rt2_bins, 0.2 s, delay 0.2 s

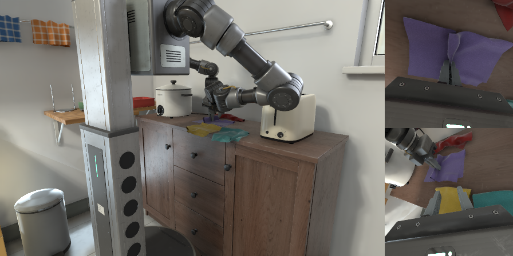R 417 -94 891, 67 47 -57, 32 -88 -35, 40. L 563 37 823, 0 0 -100, -9 -100 0, 3. Base. Camera -528 -755 1080, 74 64 -23, 65 -76 -1

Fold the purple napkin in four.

0 128 128 128 128 128 128 163 127 129 143 128 128 128 247 128 128 128
